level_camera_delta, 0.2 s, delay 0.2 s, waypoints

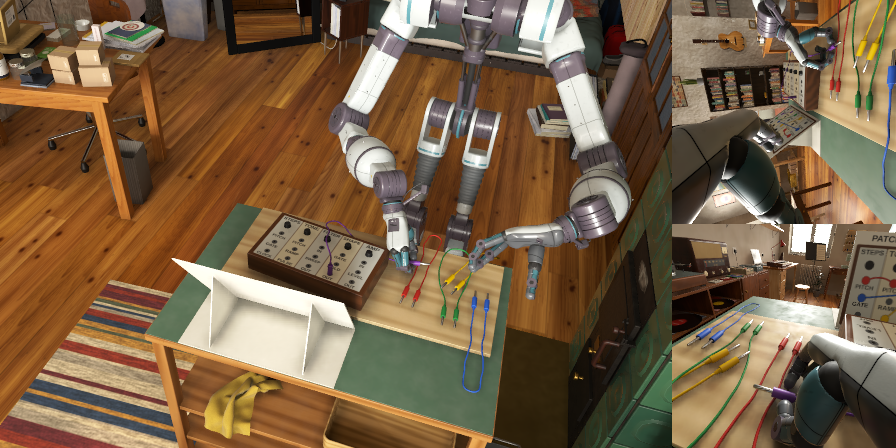R 281 1233 1243, 42 89 -14, -30 0 -95, 9, tips 24 37 133, 26 79 135, 9 54 93. L 432 984 958, -50 53 -69, 81 0 -59, 119, tips 21 14 152, 30 -130 154, 6 -130 154. Base. Camera 2044, 3 66 75, 100 -4 0

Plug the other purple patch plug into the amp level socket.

R499500500500498500495t499502500i501495500m500500501 L500500500t500500500i500500500m500500500 B500500500
